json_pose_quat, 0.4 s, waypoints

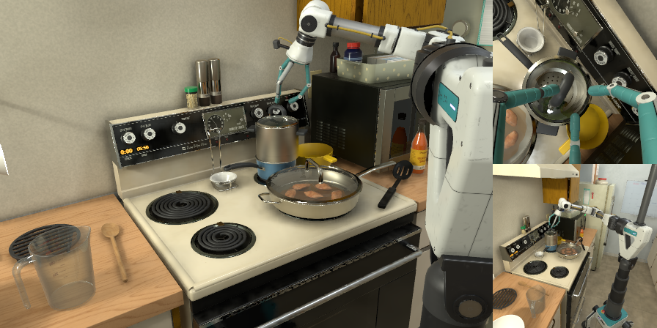R 399 -769 289, 37 -21 -90, -40 -92 4, 47, tips 0 -32 199, 25 15 199, -25 15 199. Base. Camera 201 616 601, 22 -90 -37, -97 -22 -4
{"arm": {"position": [0.399, -0.769, 0.289], "rotation": [0.066, 0.956, -0.194, 0.209], "gripper": 0.047, "thumb": [0.000, -0.032, 0.199], "index": [0.025, 0.015, 0.199], "middle": [-0.025, 0.015, 0.199]}, "base": [0.000, 0.000, 0.000]}

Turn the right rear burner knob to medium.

{"arm": {"position": [0.401, -0.853, 0.266], "rotation": [0.159, 0.864, -0.177, 0.443], "gripper": 0.053, "thumb": [0.000, -0.033, 0.199], "index": [0.029, 0.017, 0.200], "middle": [-0.029, 0.016, 0.200]}}
